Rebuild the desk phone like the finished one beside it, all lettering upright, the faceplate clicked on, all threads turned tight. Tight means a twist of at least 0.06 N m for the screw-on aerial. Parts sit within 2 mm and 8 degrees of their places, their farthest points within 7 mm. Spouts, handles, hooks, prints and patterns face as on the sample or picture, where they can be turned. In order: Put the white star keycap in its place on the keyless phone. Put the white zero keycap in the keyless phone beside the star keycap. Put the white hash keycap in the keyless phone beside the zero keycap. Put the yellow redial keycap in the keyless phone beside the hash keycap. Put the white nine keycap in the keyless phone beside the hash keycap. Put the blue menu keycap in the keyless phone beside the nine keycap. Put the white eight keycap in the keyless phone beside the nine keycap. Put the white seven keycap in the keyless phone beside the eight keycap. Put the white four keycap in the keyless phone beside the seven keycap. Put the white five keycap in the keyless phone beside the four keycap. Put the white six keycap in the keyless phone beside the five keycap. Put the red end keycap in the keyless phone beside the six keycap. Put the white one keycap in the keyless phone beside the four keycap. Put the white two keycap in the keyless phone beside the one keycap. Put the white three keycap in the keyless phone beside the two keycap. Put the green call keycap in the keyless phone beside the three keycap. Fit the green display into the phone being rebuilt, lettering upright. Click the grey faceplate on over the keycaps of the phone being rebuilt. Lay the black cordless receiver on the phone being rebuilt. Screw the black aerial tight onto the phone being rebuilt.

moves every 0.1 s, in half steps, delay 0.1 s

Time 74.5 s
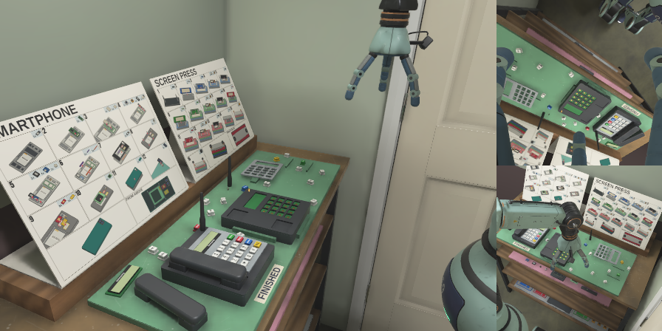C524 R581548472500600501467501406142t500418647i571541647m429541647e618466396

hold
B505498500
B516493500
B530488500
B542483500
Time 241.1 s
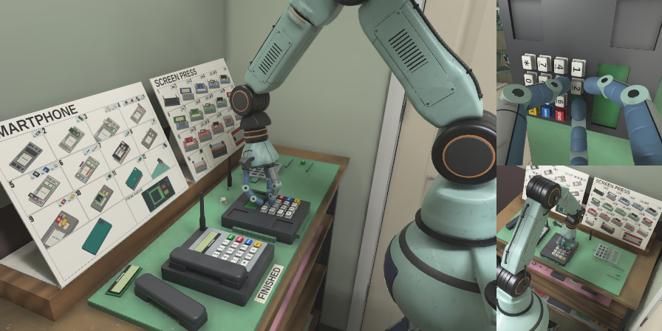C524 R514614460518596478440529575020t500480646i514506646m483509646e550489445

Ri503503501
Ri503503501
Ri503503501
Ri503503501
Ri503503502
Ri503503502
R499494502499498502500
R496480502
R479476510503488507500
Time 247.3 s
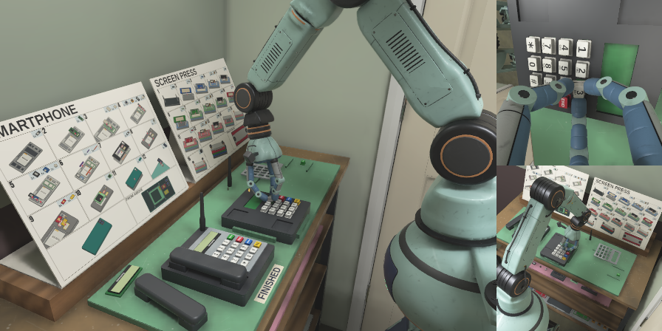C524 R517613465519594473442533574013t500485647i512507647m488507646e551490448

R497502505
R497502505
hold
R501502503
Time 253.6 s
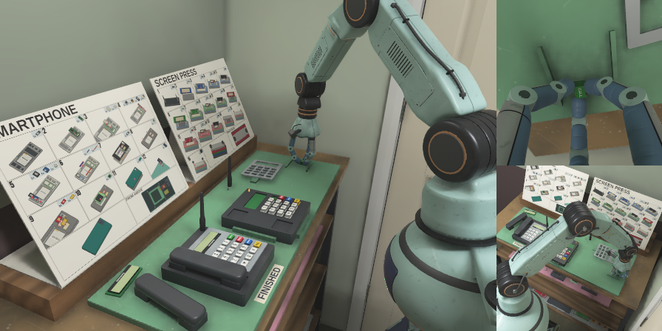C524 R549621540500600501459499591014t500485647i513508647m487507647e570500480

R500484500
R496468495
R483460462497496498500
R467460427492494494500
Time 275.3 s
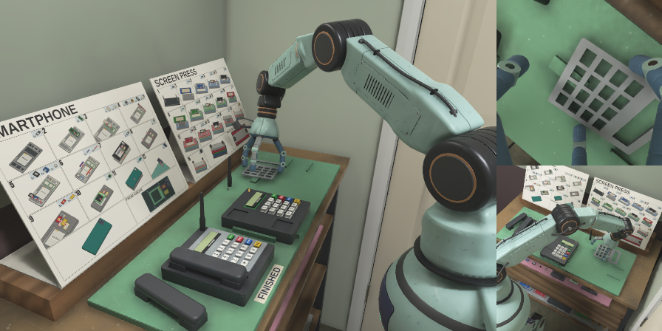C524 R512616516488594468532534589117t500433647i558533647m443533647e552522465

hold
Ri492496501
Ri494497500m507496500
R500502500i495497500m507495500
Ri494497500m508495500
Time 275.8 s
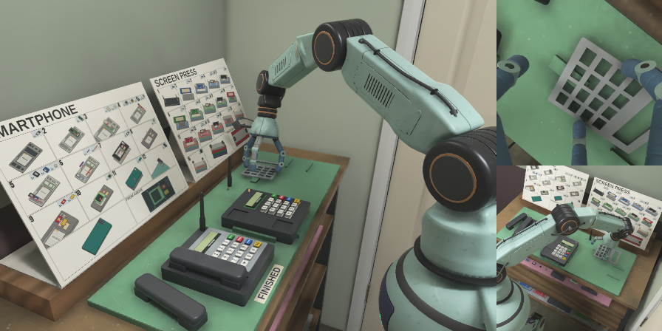C524 R512616516488594468532534589106t500433647i550529648m450529648e552522465

Ri493497500m509496500
Ri492498500m511497500
Ri490499500m512499500
Ri489500500m513500500
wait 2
R500494500
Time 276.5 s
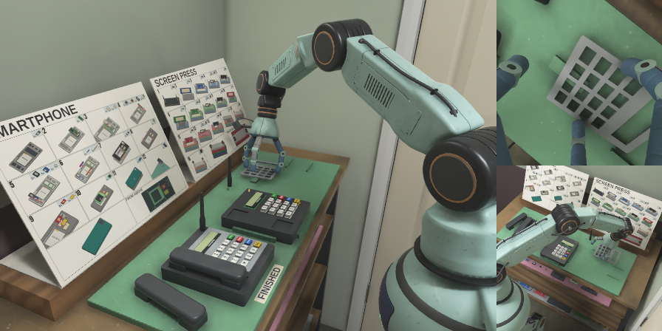C524 R512616516488594468532534589105t500433647i551528648m450527648e552522465

R501484498500498500500
R503470488502492501500
R504460476504482501500
R508462460507470500500
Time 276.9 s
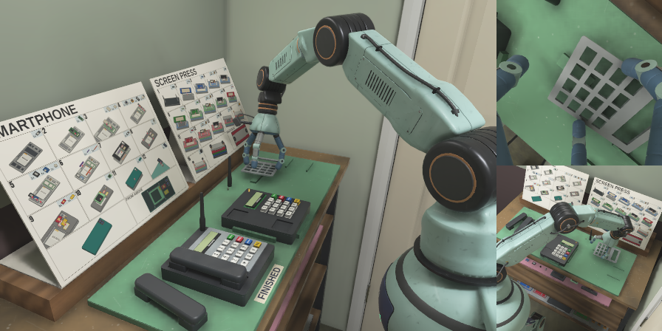C524 R512612515489594469528533590106t500433647i551529648m451528648e552519463

R512474443509460501500
R514482437508456503500
R514484437507454500500
R514486437507454500500
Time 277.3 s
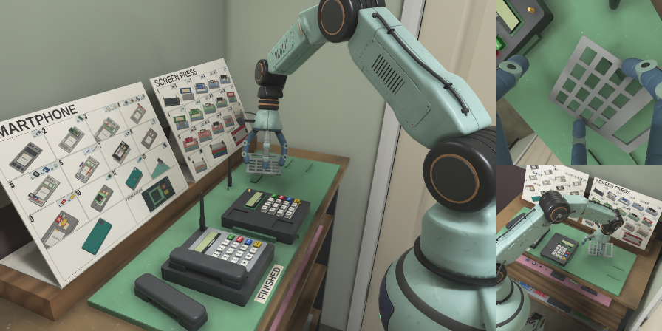C524 R515607503497596473499527596106t500433647i551529648m451528648e552506454

R514488437506454499500
R514488437506454499500
R515490435503454499500
R515494435501454498500
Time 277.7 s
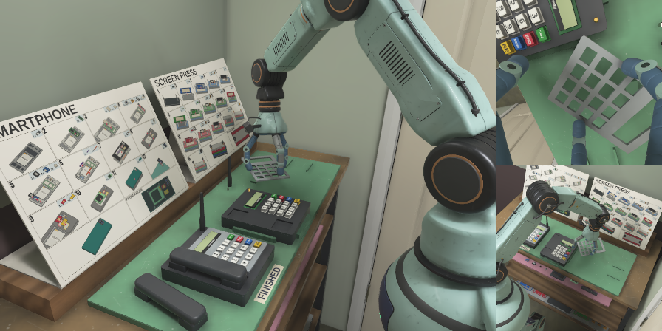C524 R518604489506597478465522591106t500433647i551529648m451528648e551495443

R514496437502454497500
R514496437501454496500
R515498435498454496500
R514500437498456496500
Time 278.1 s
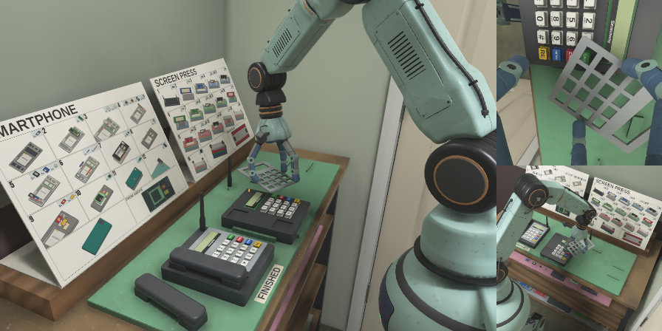C524 R522603474515597483436523573106t500433647i551529648m451528648e552488433

R514502437498456496500
R514504437496454495500
R513508441495458494500
R508518460496472495500
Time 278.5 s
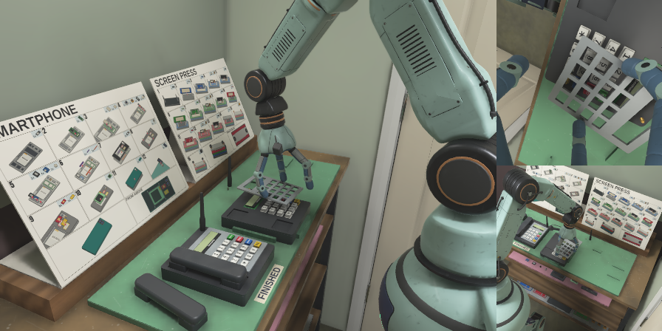C524 R525604461524596488416526547106t500433647i551529648m451528648e552483425

R502526482498488499500
R501518496498496499500
hold
hold
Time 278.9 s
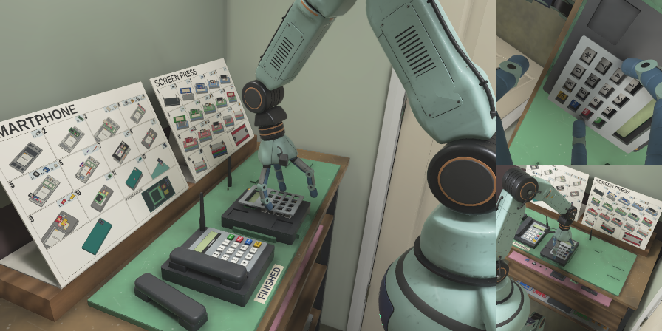C524 R526608457527596489412529537106t500433647i551529648m451528648e550483423

hold
R502502501
R502504501
R502506501
hold
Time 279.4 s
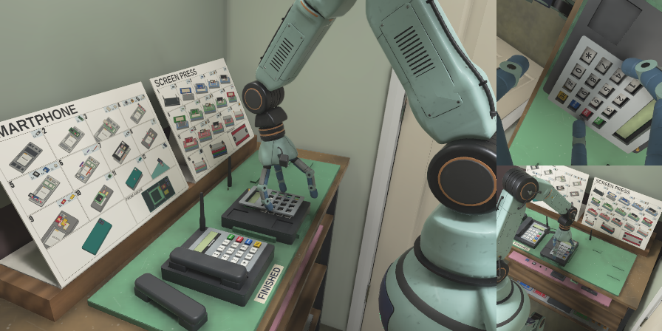C524 R526609457526596489412529538106t500433647i551529648m451528648e550484424

R500502500
hold
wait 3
R500502500501502498500
hold
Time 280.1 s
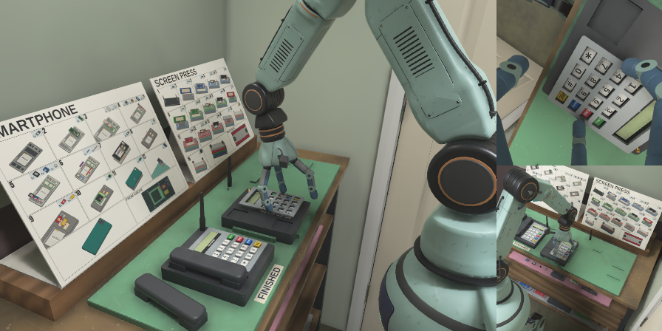C524 R527609457527596489412529538106t500433647i551529648m451528648e550484424

R500502500500500500500
R500504500
hold
R500502500
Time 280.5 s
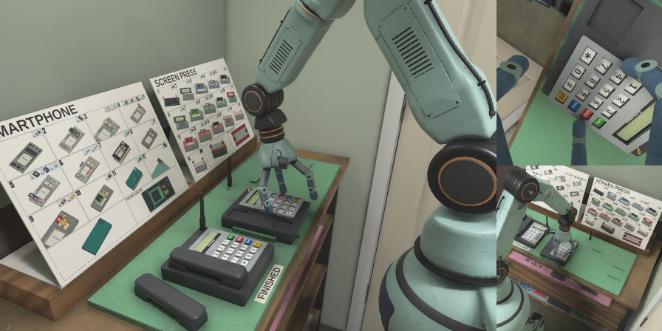C524 R527610457527596489412529538106t500433647i551529648m451528648e549484424

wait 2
R500502500
R500504500
R500504500
hold
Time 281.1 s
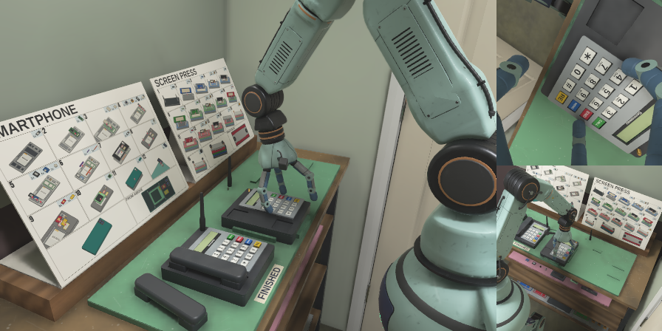C524 R527611457527596489412529538106t500433647i551529648m451528648e549485424

R500502500
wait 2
R500504500
R500508500
R500512500
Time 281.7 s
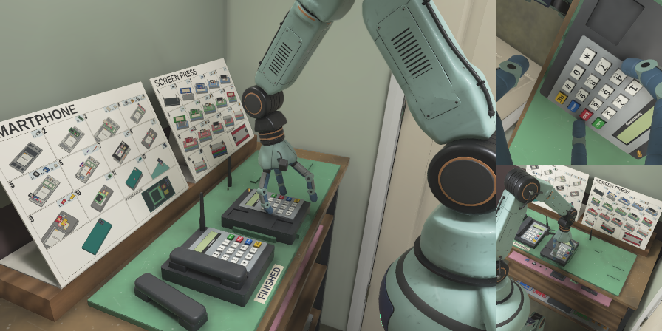C524 R526611457527596489412529538106t500433647i551528648m451528648e549485425

R502516501i494498499m504499499
R503520499
R503522499i496501500m503501500
R504522498i495501501m504501501
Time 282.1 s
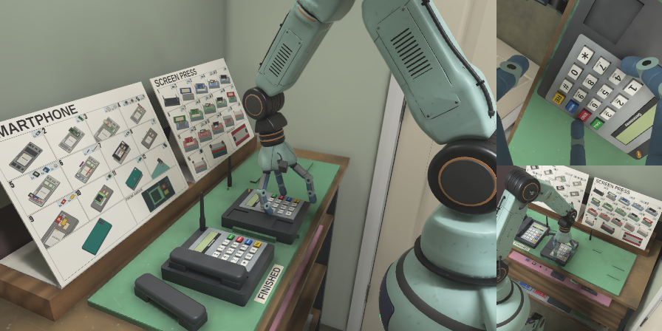C524 R526612457525596490412527538104t500433647i552526646m450525646e548485425

R504524498
Rm504502501
hold
R507516497
R507508497
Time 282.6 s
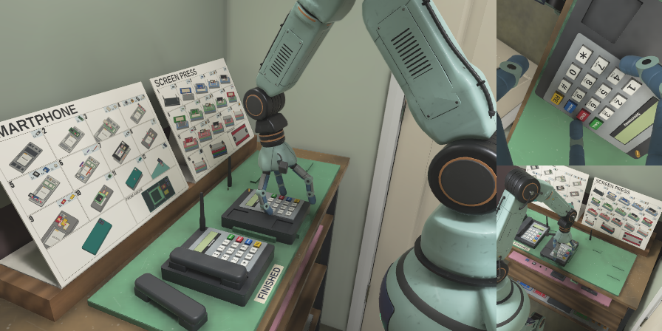C524 R526613457524597490412526539104t500433647i552524645m450524645e548485425

R504500498
R503496499
R501494498
R500494500
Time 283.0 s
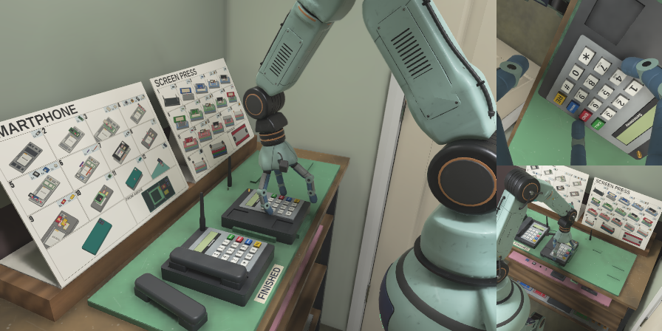C524 R527612457526596489412528538106t500433647i552528647m451527646e549485425

R500494500i496499500
hold
Ri498501500m501501500
Ri500501501
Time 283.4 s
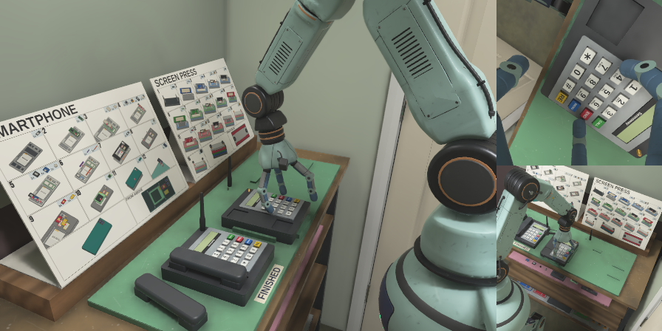C524 R527611457527596489412529538101t500433647i548528647m454527647e549485424

Rt500502500i508505500m490505500
R500500500
R500498500
R500496500
hold
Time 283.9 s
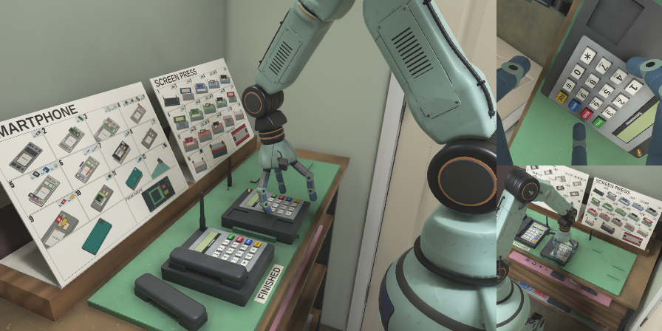C524 R527610457527596489412529538112t500435647i555532647m445532647e549485424

R500496500
hold
R500498500
hold
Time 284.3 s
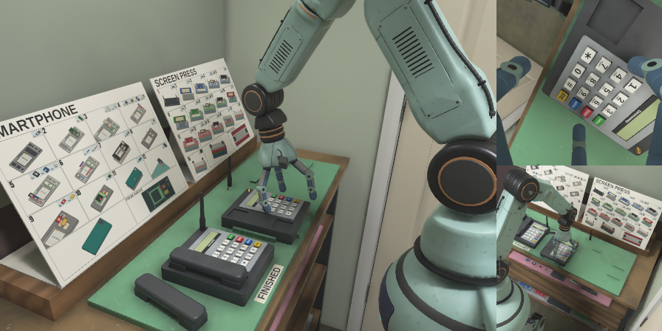C524 R527610457527596489412529538113t500435647i556533647m444532647e549484424

hold
R498484496500498500500t500507500i495497500m505497500
R493468486499494502500t500513500i490494500m510494500
R477472455495480507500i490494500m510494500
R461482422493466510500i490494500m510494500
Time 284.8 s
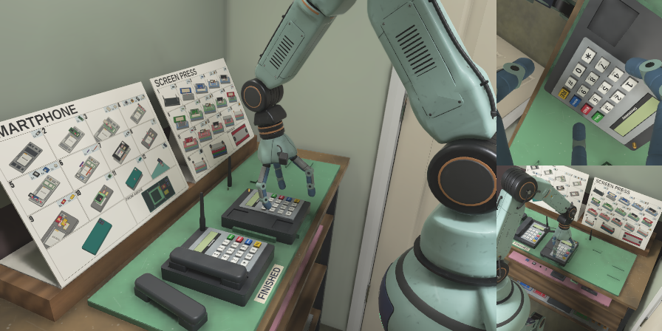C524 R526606456527596490411529536103t500442647i552530647m448530647e551482422

R452488407494458513500t500503500i490494500m510494500
R450490406493458514500t500503500i490494500m511494500
R451492409494458513500t500505500i496497500m505498500
R448494409494456513500t500509500i496497500m505498500
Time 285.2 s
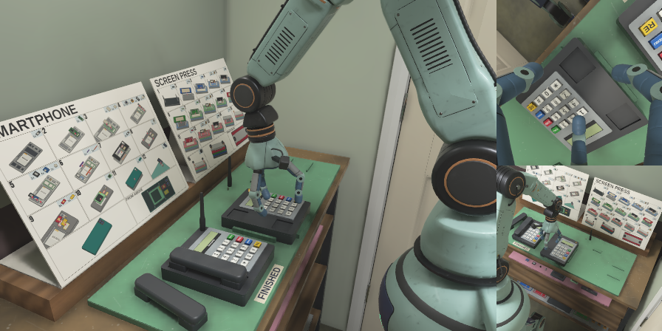C524 R516603437521597492403521508079t500449647i540523647m461522647e552478411

R443496410495458514500t500503499i496497499m504498499
R437498411495458514500t500509499i485492497m514492497
R433500413497458512500t500503500i497499500m503498500
R431502417498460511500t500512498i488494497m512493497
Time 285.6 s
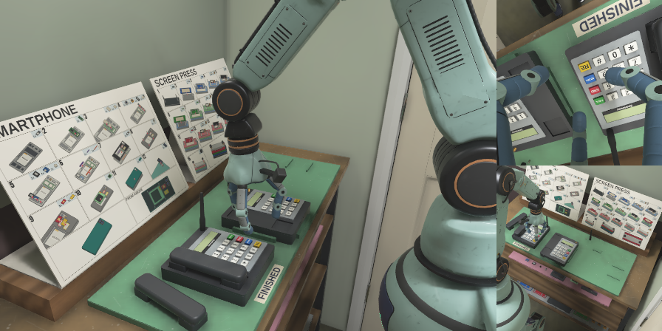C524 R503602417514599495404512475063t500456646i533519646m468519646e551477403

R427504419498460511500t500501500i506503501m494503501
R425506422498460511500
R422508423498458511500
R423508425500460510500m496502501
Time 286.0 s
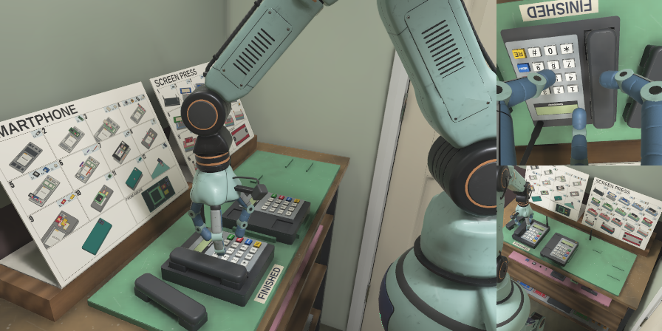C524 R487603399508600498416505446057t500462646i531518646m469518646e544480397

R421510427500462510500
R426512430500464510500
R446516448500472507500
R467518470499482504500
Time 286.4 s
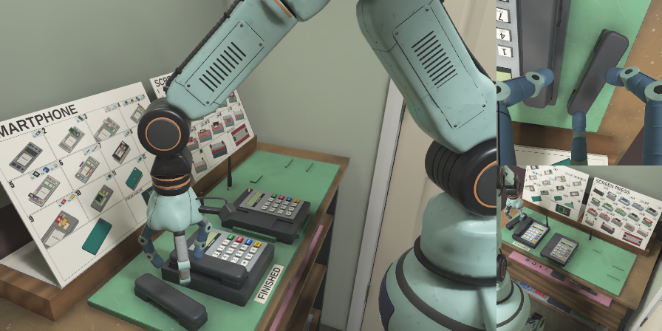C524 R470605383501600500435501424063t500460646i534520646m466520647e535486390

R486512488
R495504497
hold
hold
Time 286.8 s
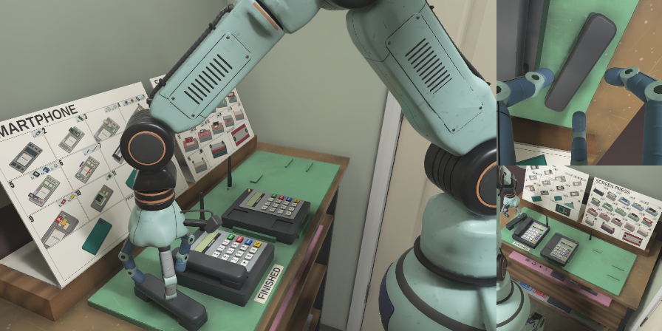C524 R466607379500600500441500419063t500460646i534520646m465520647e531489388

R502516501
R503532499
R501542498
R500544500
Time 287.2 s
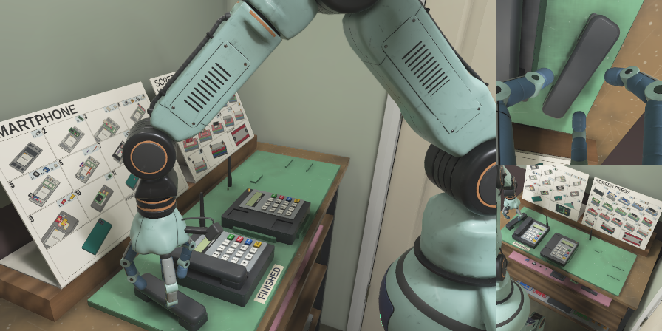C524 R466612378500600500441500419063t500460646i534520646m465520647e530490388

R500534500
R500522500
hold
R500502500
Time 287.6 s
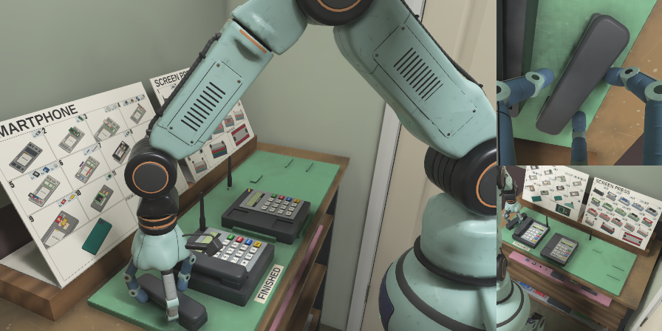C524 R466618378500600500441500419063t500460646i534520646m465520647e526494387

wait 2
Rt500511500i492496500m509495500
hold
Ri492496500m509495500
Rt500506500i494496500m506496499
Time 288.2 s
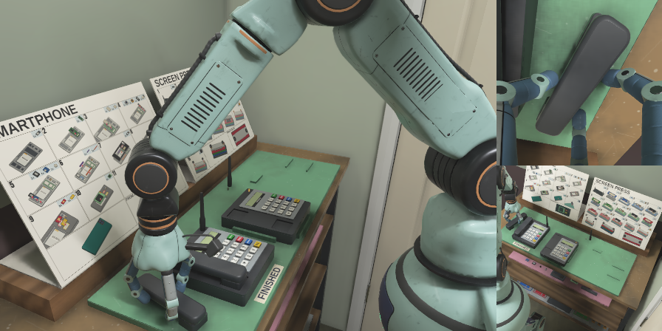C524 R466618378500600500441500419051t500467647i530517646m471517647e526494387

Rt500509499i493495500m509494498
Rt500512499i493494500m509492498
Rt500515497i493492499m509491497
Rt500516496i492490498m509489497
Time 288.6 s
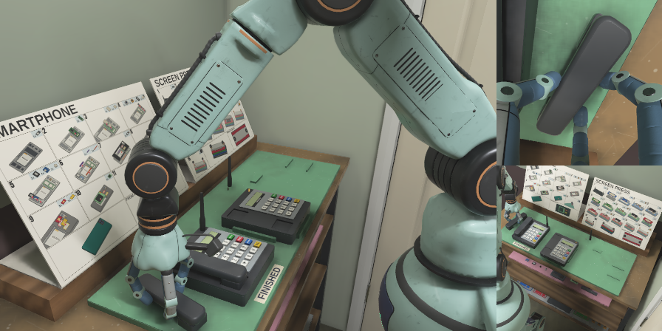C524 R466618378500600500441500419045t500470648i526517648m475517647e526494387

Rt500517494i491488496m509487496
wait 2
R500486500
R503466502
R511432512502498501500
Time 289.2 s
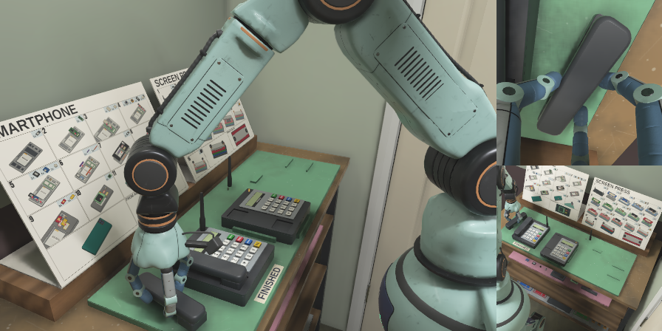C524 R466616378500600500441500419044t500470648i526517648m475517648e527494387

R525412524
R554432552500496500500
R579466580498492499500
R587488593498490499500
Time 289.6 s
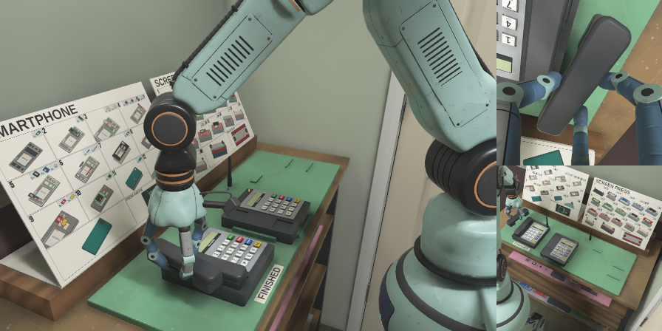C524 R475601387499600500443500418044t500470648i526517648m475517648e539483391

R589496597501490498500
R584502601501490498500
R576506605501490498500
R566508613501490498500
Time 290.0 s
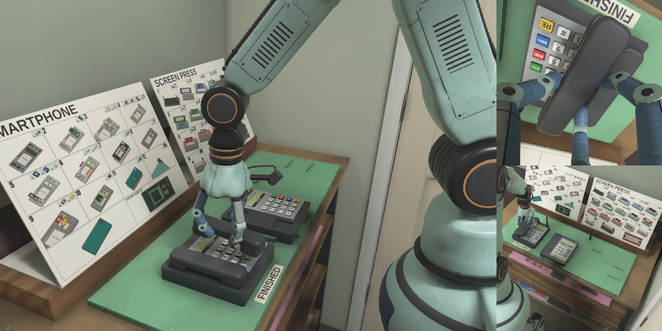C524 R494601409499600500450499413044t500470648i526517648m475517648e551476398

R557512616501488498500
R551516617501488498500
R543518611503490499500
R525526573503494499500
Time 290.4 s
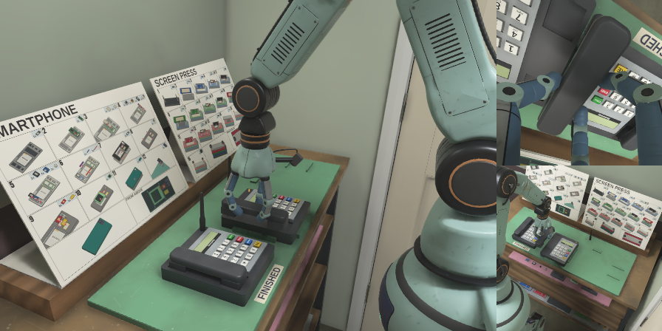C524 R506604434500600499458499409044t500470648i526517648m475517648e556475406

R511534534
R500524510
hold
hold
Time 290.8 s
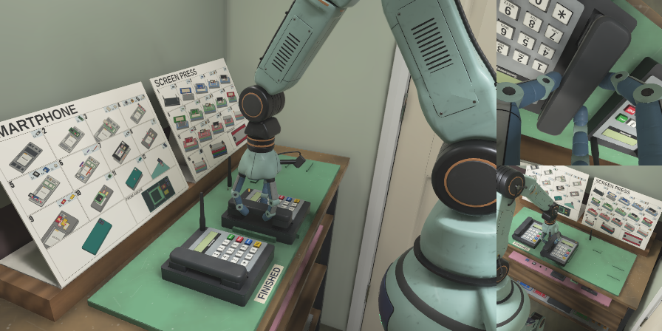C524 R508609441500600500459500409044t500470648i526517648m475517648e553478412

hold
R498504499
R498508499503500499500
R498508499
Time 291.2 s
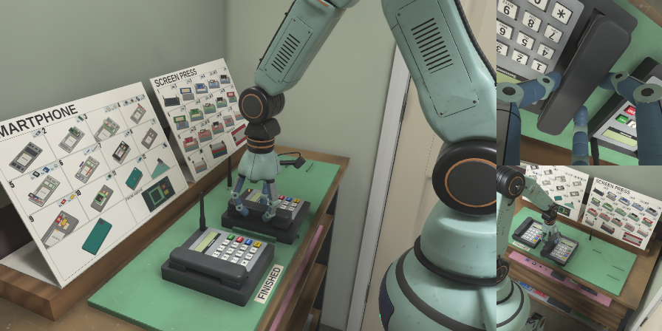C524 R508610441500600501459501409044t500470648i526517648m475517648e552478412

R500506500
R500506500
R500504500
R500504500
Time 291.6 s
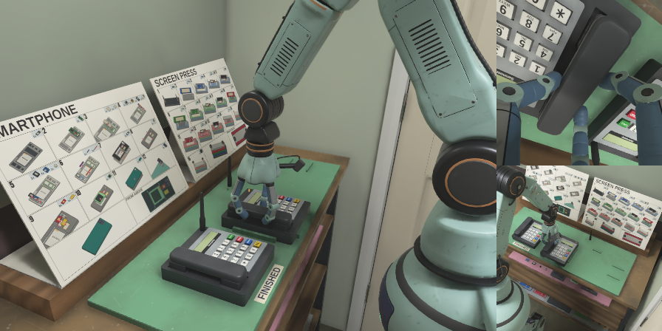C524 R508612441500600501459501409044t500470648i526517648m475517648e551479412

R500504500
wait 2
R500502500t500501499i499499499m500499499
Rt500501500i500500501m501500500
Rt500498500i502501500m498501500
Rt500497500i504501500m496501500
Rt500491499i509503499m491504500
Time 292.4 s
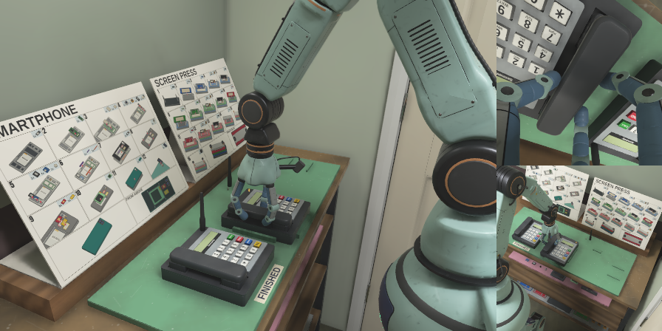C524 R508612441500600502459501409048t500468648i526518648m474518648e550479413

Rt500490498i510503498m490503499
Rt500495499i505502499m495501499
Rt500500499i501500499
hold
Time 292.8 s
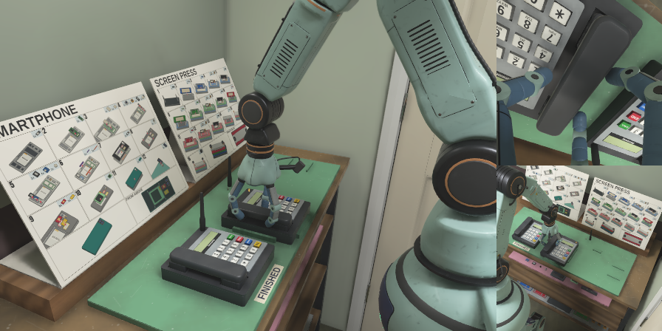C524 R508612441500600502459501409064t500460647i535520647m466520647e550479413

Ri499499500m501499500
Rt500501500
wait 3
R500488500
R500476500
R500472500
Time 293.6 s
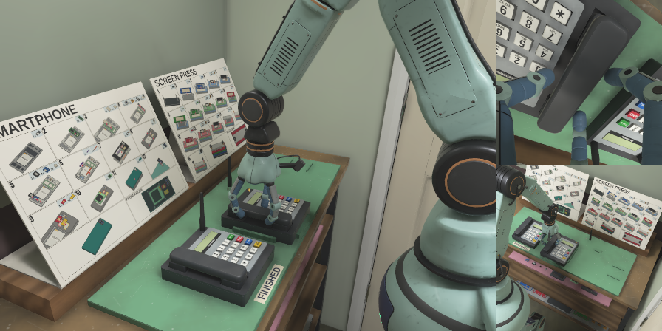C524 R508610441500600502459501409062t500461647i534520647m467520647e551479412

R500476500
R500486500
hold
R500500500
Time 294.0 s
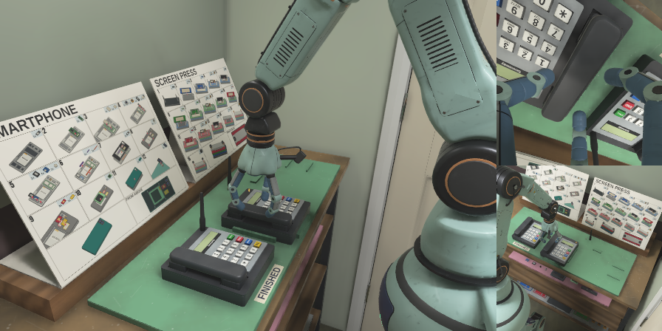C524 R508606441500600502459502409062t500461647i534520647m467520647e554477410

hold
R500496500t500506500i495497500m505497500
R499478502t500512500i489494500m511494500
R495460511t500512500i489494500m511494500
R483452549500498500500t500511500i489494500m510494500
R471456592500496500500t500505498i493496497m507496497
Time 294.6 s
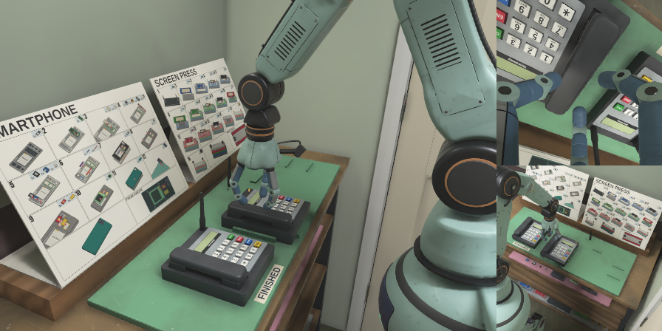C524 R508601442500600502459502409043t500471647i526515647m475515647e557475409

R463464615500494500500t500504500i496497500m504497500
R459474620500494500500t500506498i492495497m508495497
R458484622500496500500t500513495i484490492m516491492
R460492623500496500500t500502500i497498499m503498499
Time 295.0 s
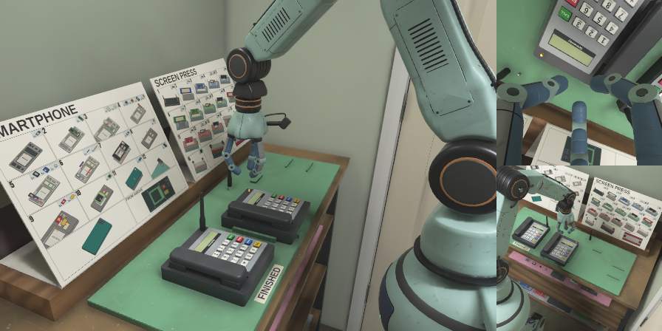C524 R500593465500600501463501407026t500479646i518511646m482510646e553480418

R460500623500494500500t500496502i506503503m494503503
R461506614502494501500
R472512587
R482512555502498501500
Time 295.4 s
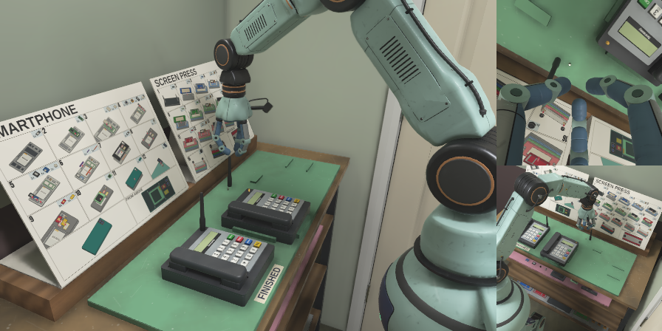C524 R492592491501600500466500406023t500480646i517509646m484509646e545493434

R490508525
hold
R500500500
hold
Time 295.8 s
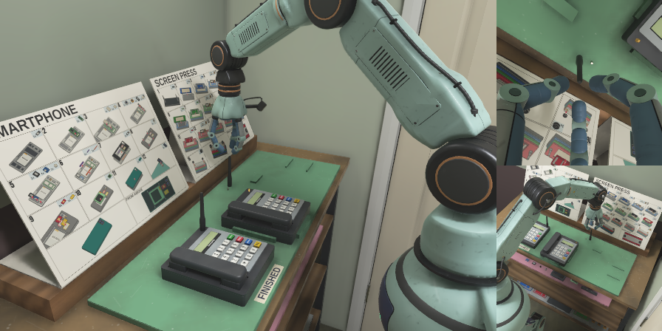C524 R489594498500600501467501406027t500479646i519510646m481510646e542498439

R500502500
R500516500
R500534500
R500548500
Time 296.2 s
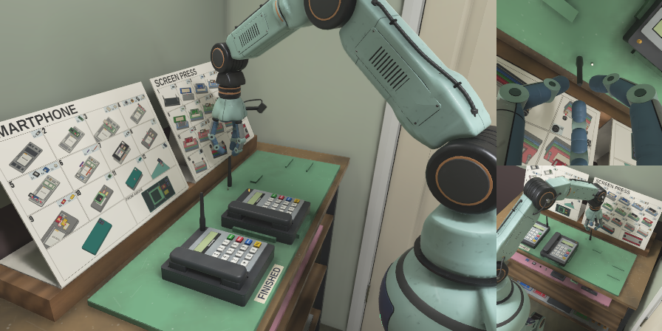C524 R489596499500600501467501406027t500479646i519510646m481510646e542498439

R500554500
R498556499
R498556499
R500554500
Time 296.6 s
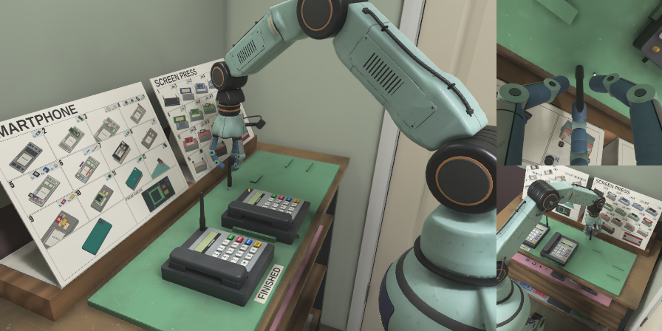C524 R489608499500600501467501406027t500479646i519510646m481510646e539503442

R501550498
R501538498
R500524500
R500510500
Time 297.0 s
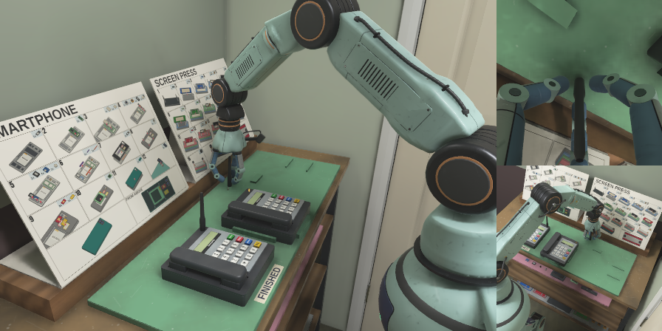C524 R489618498500600501467501406027t500479646i519510646m481510646e537508444

R500504500
hold
hold
Rt500504500i496498500m504498500
hold
